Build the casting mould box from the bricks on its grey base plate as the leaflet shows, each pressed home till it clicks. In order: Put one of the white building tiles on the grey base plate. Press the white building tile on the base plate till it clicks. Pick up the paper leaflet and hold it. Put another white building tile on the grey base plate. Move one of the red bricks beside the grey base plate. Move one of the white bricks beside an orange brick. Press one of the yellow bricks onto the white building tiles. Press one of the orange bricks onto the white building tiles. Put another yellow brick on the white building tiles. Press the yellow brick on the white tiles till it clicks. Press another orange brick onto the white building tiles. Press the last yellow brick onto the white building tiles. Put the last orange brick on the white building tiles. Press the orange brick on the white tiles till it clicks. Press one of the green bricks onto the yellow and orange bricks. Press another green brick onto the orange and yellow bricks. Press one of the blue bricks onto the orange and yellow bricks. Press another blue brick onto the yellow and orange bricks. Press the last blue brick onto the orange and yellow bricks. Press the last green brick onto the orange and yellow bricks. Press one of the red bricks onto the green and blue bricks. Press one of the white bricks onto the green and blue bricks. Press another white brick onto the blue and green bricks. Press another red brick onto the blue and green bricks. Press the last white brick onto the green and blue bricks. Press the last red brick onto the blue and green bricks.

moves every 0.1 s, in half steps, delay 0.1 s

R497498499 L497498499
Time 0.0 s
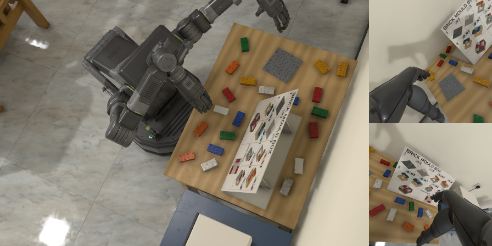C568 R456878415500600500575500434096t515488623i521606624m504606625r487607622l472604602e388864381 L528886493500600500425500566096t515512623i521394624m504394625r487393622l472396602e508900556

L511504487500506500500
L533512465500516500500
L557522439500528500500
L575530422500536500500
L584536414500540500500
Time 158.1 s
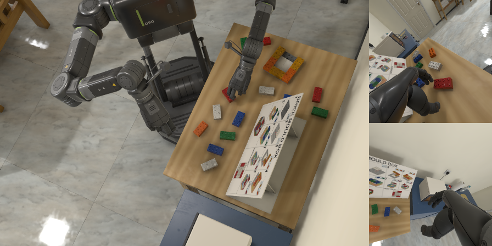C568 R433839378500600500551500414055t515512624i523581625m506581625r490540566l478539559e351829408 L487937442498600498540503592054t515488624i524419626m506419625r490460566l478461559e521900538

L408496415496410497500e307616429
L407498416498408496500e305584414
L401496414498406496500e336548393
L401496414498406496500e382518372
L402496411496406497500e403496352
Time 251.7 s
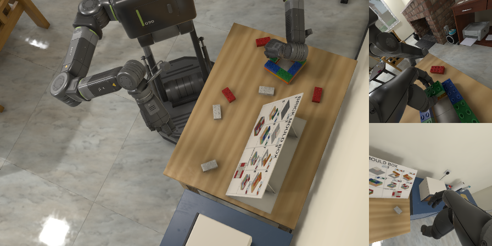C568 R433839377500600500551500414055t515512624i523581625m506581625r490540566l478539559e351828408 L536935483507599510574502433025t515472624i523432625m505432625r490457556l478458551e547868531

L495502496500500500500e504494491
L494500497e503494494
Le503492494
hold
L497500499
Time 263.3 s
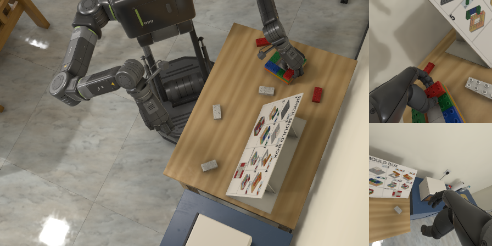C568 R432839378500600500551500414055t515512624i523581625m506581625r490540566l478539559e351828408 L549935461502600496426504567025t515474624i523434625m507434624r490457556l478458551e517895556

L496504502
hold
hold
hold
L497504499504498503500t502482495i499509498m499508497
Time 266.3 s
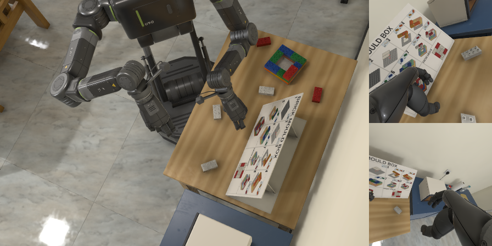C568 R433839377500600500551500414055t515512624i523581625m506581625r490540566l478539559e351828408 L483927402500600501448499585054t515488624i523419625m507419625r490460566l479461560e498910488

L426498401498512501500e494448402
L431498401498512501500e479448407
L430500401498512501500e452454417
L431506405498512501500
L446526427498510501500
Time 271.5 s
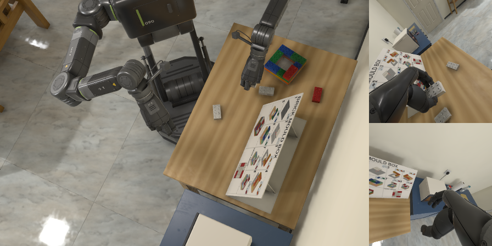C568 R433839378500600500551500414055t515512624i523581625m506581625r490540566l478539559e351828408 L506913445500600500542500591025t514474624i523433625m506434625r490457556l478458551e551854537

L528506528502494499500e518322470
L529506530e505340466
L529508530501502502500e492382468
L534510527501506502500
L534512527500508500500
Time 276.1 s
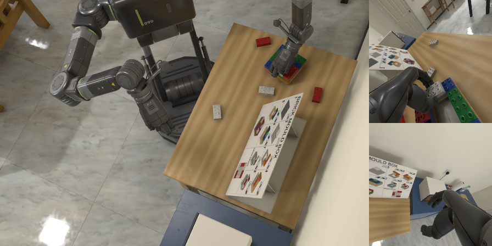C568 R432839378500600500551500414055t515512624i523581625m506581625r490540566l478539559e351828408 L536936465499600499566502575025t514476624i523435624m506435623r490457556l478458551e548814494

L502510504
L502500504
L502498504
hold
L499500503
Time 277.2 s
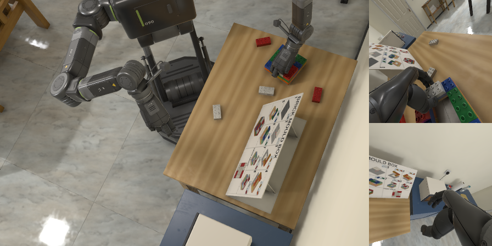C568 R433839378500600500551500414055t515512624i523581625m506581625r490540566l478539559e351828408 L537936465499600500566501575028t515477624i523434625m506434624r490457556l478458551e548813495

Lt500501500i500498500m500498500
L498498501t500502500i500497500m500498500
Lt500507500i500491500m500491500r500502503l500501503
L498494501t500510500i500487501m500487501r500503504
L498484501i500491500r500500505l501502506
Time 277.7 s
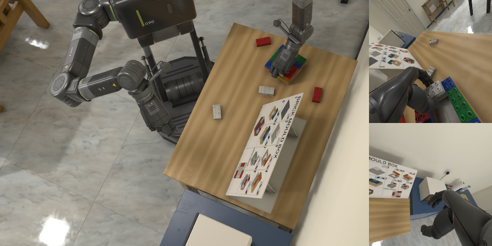C568 R433839378500600500551500414055t515512624i523581625m506581625r490540566l478539559e351828408 L537936465499600500566500575041t515482624i523426625m506426625r490458558l478459552e548813495

L498474501r500500504l501501504
L496470502i500499500r500500502l500500503
L496470502r500500502l500500502
L498480501t501500500r500500502
Lr500500502
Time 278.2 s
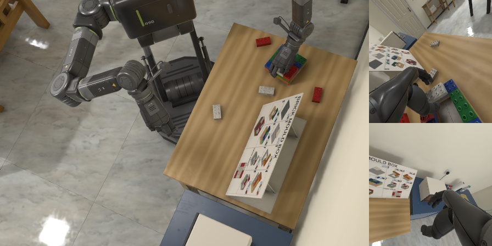C568 R433839378500600500551500414055t515512624i523581625m506581625r490540566l478539559e351828408 L537930465499600500566501575054t515488624i523419626m506419625r490459563l478460558e546807495

Lr500500502l501500501
L498498501
Lr500501501
Lr500501501l500501501
hold
L496496500
hold
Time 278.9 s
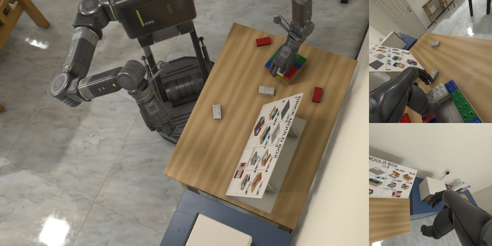C568 R433839378500600500551500414055t515512624i523581625m506581625r490540566l478539559e351828408 L537930465499600500566500575054t515488624i523419626m506419625r490460566l478461560e546807495

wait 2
L500498500499500498500
L506498495497498495500
L519498484493494490500
L534498471488488486500
L551498460485484481500
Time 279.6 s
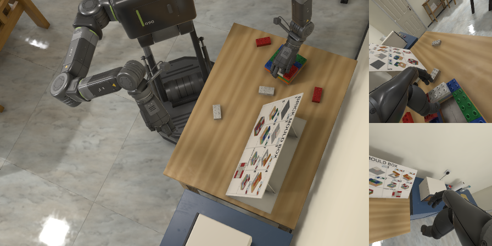C568 R433839378500600500551500414055t515512624i523581625m506581625r490540566l478539559e351828408 L540930462504600497564500577054t515488624i523419626m506419625r490460566l478461560e547808499

L564494453485478476500
L574488448484474474500
L581484451484468474500
L582482458488466477500
L577482467493464483500
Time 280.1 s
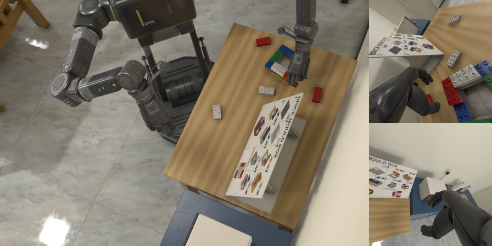C568 R433839378500600500551500414055t515512624i523581625m506581625r490540566l478539559e351828408 L559928450526596488544499590054t515488624i523419626m506419625r490460566l478461560e552816517

L568482474497464490500e513584590
L551484480501466497500e508602588
L530488484504470507500e501608572
L513492486504476516500e495606550
L494494488505484522500e490602532
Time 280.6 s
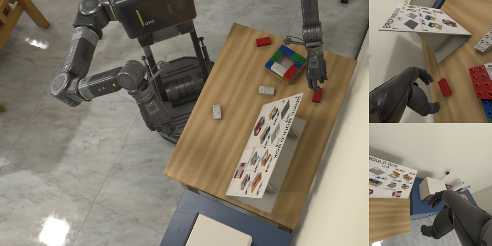C568 R433839378500600500551500414055t515512624i523581625m506581625r490540566l478539559e351828408 L574925445530595497516497599054t515488624i523419626m506419625r490460566l478461560e553839535

L478496489505492527500e487594518
L468494487503498528500e484588508
L465492484502504526500e484576499
L464490487500506522500e486562494
L469490489500506518500e487546493
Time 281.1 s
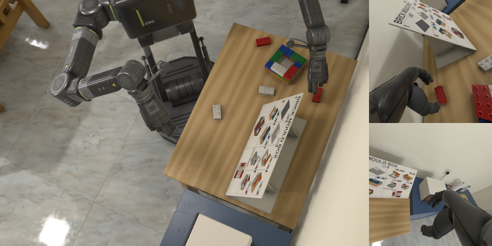C568 R433839378500600500551500414055t515512624i523581625m506581625r490540566l478539559e351828408 L567924441508600501514498599054t515488624i523419626m506419625r490460566l478461560e549860537

L477492494499504512500e491532496
L487494496498502505500
hold
hold
L498498501500500500500
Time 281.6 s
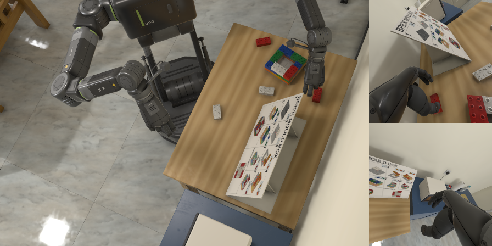C568 R433839378500600500551500414055t515512624i523581625m506581625r490540566l478539559e351828408 L563923440500600500516500599054t515488624i523419626m506419625r490460566l478461560e548864537

hold
L495498503t500497500i500502500m500502500
L470500507i500501500
L437502513500502500500t500486498i500507499m500507498r500500498l501500498
L402506519t500496500i501504500m500504500r500499500l501500500
L381508523500504500500t500490499i500506499m500506499r500500499l500500499
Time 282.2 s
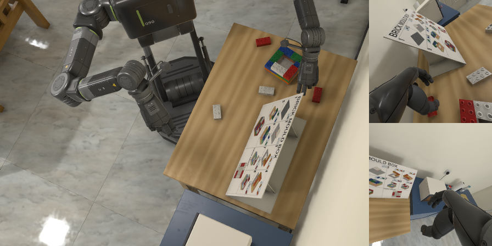C568 R433839378500600500551500414055t515512624i523581625m506581625r490540566l478539559e351828408 L552924442500600500517500599039t515479623i523424625m506424624r490460565l479461559e548862540

L372512526500504500500t500504501i500499500m500499501r500500501l500500501
L373514525500504500500
L397532519e478546514
L429552515
L461558507501502502500
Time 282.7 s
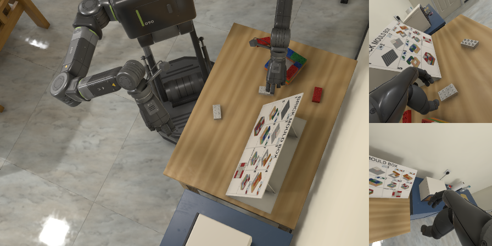C568 R433839378500600500551500414055t515512624i523581625m506581625r490540566l478539559e351828408 L525932446501600500519500598044t515482624i523424625m506423625r490460566l479461560e543869545

L483546502
L496526500
hold
hold
hold
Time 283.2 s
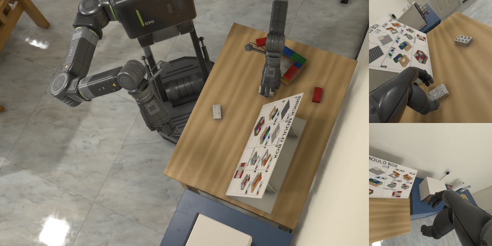C568 R433839378500600500551500414055t515512624i523581625m506581625r490540566l478539559e351828408 L523938447500600500520500598044t515483624i523424625m506423625r490460566l479461560e541874545

hold
hold
L500498500
L502498499
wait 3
L498518501
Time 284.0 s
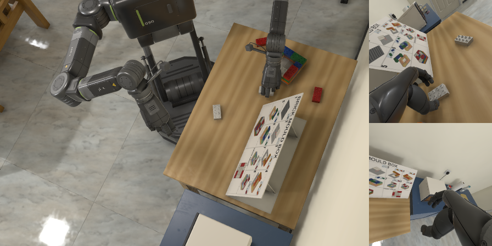C568 R433839378500600500551500414055t515512624i523581625m506581625r490540566l478539559e351828408 L523938447500600500520500598044t515483624i523424625m506423625r490460566l479461560e541874545

L497536499
L496538500
L497524499497498499500
L498510501
L498502501500500500500
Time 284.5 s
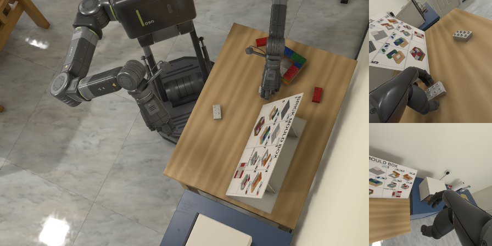C568 R433839378500600500551500414055t515512624i523581625m506581625r490540566l478539559e351828408 L523946446500600500520500598044t515483624i523424625m506423625r490460566l479461560e539878545

hold
hold
Lt500497500i500502500m500503500
Lt500491500i500508500m500508500
Lt500488500i500511500m500512500
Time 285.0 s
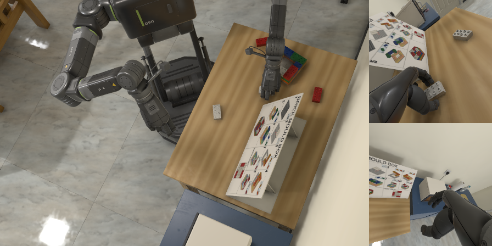C568 R433839378500600500551500414055t515512624i523581625m506581625r490540566l478539559e351828408 L523946446500600500520500598041t515481624i523425625m506425625r490460566l479461560e539878544

L498498501t500489500i500511500m500512500
Lt500495499i500501500m500502499
Lt502481494i499506498m500507496r500500498l500499498
Lt503468487i498513495m499513493r500500497l501500497
L498494501t503466486i498516495m499516493r500500497l501500497
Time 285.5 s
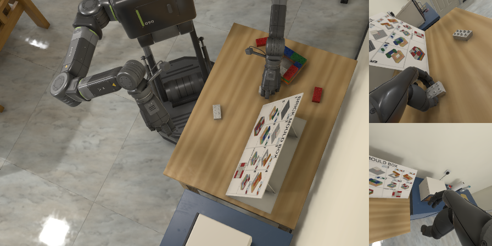C568 R433839378500600500551500414055t515512624i523581625m506581625r490540566l478539559e351828408 L523946447500600500520500598026t516473624i524431625m507432625r490460565l479461558e539878545

L497476499t503466486i498519494m499519492r500500497l501500497
L497454499r500500497
L497424499r500500497l500500498
L505408504500496500500r500500497l500500498e523446510
L530420523500474500500e505458536
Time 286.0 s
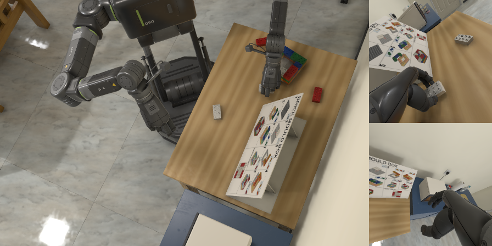C568 R433839378500600500551500414055t515512624i523581625m506581625r490540566l478539559e351828408 L523935447500600500520500598025t516473624i524432625m506432625r490460560l479461554e543870546

L556448543500450500500r500499498l500499498e474494563
L581474560500430500500
L599488570502418499500
L608498577502412499500r500499498l500499499
L610500578502410499500
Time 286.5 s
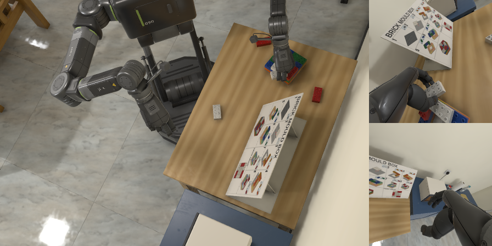C568 R433839378500600500551500414055t515512624i523581625m506581625r490540566l478539559e351828408 L541925460500600499468500595025t515473624i524432625m506432625r490459558l479460552e530876563

L594508568502422499500
L571516549502440499500r499498499l500499499
L539516527502464499500
L515508512
L502502504
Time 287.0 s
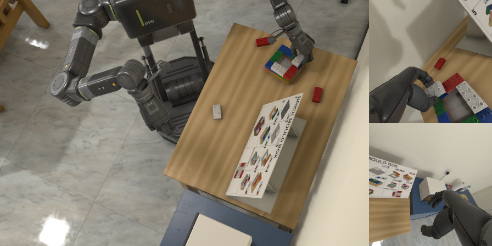C568 R433839378500600500551500414055t515512624i523581625m506581625r490540566l478539559e351828408 L559928473499600499425500566025t515473624i524432625m506432625r490457556l478458551e521884566

hold
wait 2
L499500498
L499508498498502501500
L500518500495502503500
L498524501
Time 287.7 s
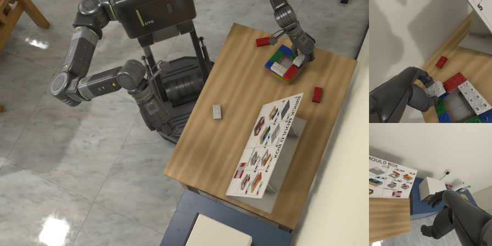C568 R433839378500600500551500414055t515512624i523581625m506581625r490540566l478539559e351828408 L560929473499600499425500566025t515473624i524432625m506432625r490457556l478458551e520884566

L497522499
L496516497
L496512497
hold
hold
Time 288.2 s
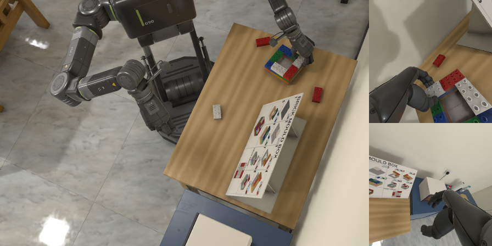C568 R433839378500600500551500414055t515512624i523581625m506581625r490540566l478539559e351828408 L559934473499600498425501566025t515473624i524432625m506432625r490457556l478458551e518886566

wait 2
L500498500
L502500499
L502502499
L499508498
L497516499
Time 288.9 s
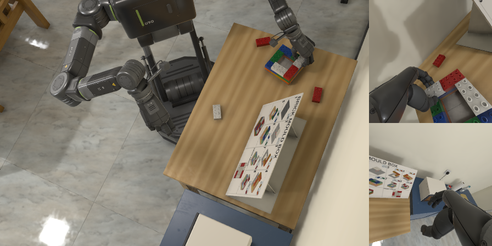C568 R433839378500600500551500414055t515512624i523581625m506581625r490540566l478539559e351828408 L560934473499600497425501566025t515473624i524432625m506433625r490457556l478458551e518886566

L497522499
L498526501t504465485m499517493
L498528501501500502500
L498528501e496502502
L498528501
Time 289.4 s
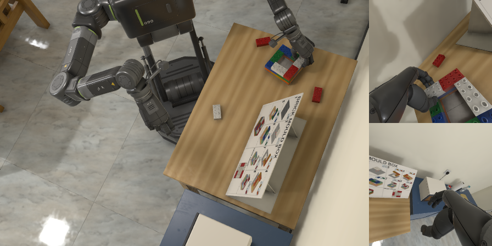C568 R432839378500600500551500414055t515512624i523581625m506581625r490540566l478539559e351828408 L560935473500600496425502566025t515473624i524433625m506433624r490457556l478458551e518886566

L498526501
L498516501
L498506501
L498504501
hold
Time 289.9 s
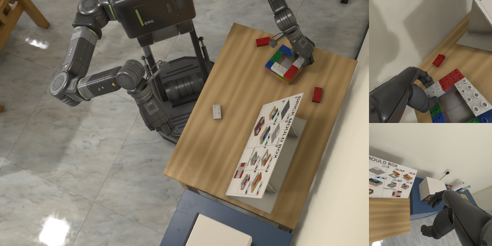C568 R433839378500600500551500414055t515512624i523581625m506581625r490540566l478539559e351828408 L560935473499600497425501566025t515474624i524433625m506433624r490457556l478458551e519886566

hold
hold
hold
L497502499504498498500t502481495i499509498m500509497
L497500499505498497500t500499500i500501500m500501500
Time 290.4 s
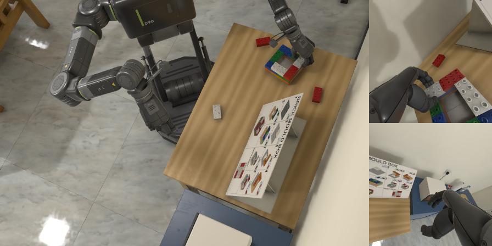C568 R433839378500600500551500414055t515512624i523581625m506581625r490540566l478539559e351828408 L560935473499600497425501566026t515474624i524433625m506433624r490457556l478458551e519886566

L499500498505498497500t500501500i500499500m500499500
Lt500501500i500498500m500499500
Lt500501500i500498500m500498500
L498498501t500502500i500497500m500497500
Lt500509499i500492500m500491500r500502504l500502503
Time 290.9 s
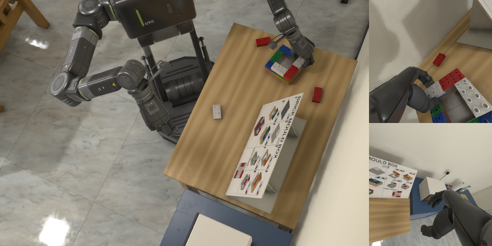C568 R433839378500600500551500414055t515512624i523581625m506581625r490540566l478539559e351828408 L560935473500600500424500565032t515477624i524430625m506430625r490457556l478458551e519886565

L497492499t500513499i500486500m500486500r500501504l500501503
L496476497500502500500t500516500i500483500m500483500r500502507l501502506
L502458490500508500500t500516500i500482500m500483500l501500503
L515458460500536500500t500514500i500485500m500485500r500500503l500500503
L528470429501568502500t500509500i500492500m500492500r500500502l500500502
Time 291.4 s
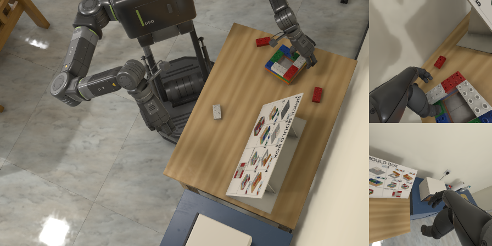C568 R433839378500600500551500414055t515512624i523581625m506581625r490540566l478539559e351828408 L561929470500600500431500573079t515499624i524405625m506406625r490459563l478460556e524882564

L537484411501584502500r500500502
L537492406500586500500
L532496423497570499500r500500502l501500501
L526496441497554499500
L520498456497542499500e533468438
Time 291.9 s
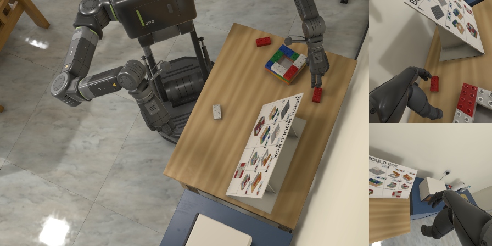C568 R433839377500600500551500414055t515512624i523581625m506581625r490540566l478539559e351828408 L570928450500600501489499599086t515504624i524402625m506403625r490460566l479460559e546862546

L520496460497540499500l500501501e518504439
L522504459499540498500e500544439
L518530457498540501500e486578426
L513548460498536501500
L504550473500524500500
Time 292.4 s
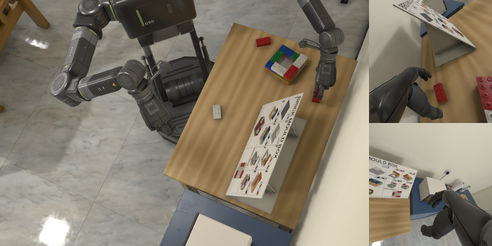C568 R433839378500600500551500414055t515512624i523581625m506581625r490540566l478539559e351828408 L575933440499600500524500597086t515504624i524402625m506403625r490460566l478461560e546873528

L500536491
L496518502
hold
hold
hold
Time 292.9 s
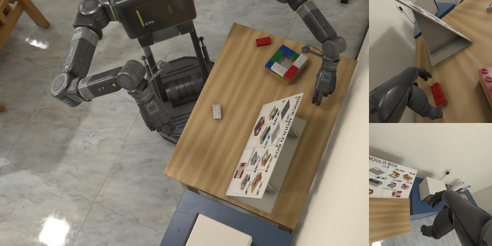C568 R433839378500600500551500414055t515512624i523581625m506581625r490540566l478539559e351828408 L575938438500600501528499596086t515504624i524402625m506403625r490460566l478461560e545876525

L500520500t500497500i500501500m500502500
L500538500497498499500t500492500i500507500m500507500
L498540501t500487500i500512500m500513500
L498526501t500487500i500512500m500512500
L498512501t500487500i500512500m500512500
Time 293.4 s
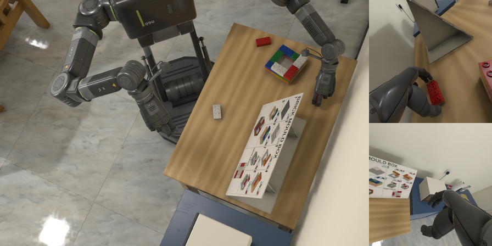C568 R433839378500600500551500414055t515512624i523581625m506581625r490540566l478539559e351828408 L575946438500600499527500596062t515492624i524414625m506415625r490460566l478461560e543880523

Lt500497500i500501500m500501500r500500499
Lt501483499i499506500m500507499r500500498l500500498
Lt502468495i499513499m500513497r500500497l501500497
L496498502t503462492i499517498m500517496r500500497
Lr500500497l501499497
